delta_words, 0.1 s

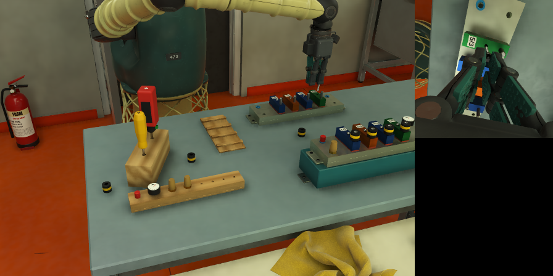R 350 556 1281, 0 100 0, 27 0 -96, 8. Base. Camera 677, -1 52 85, 100 2 0

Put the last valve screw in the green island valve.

R down 19 away 1 tipaway 0 close 8 B500500500
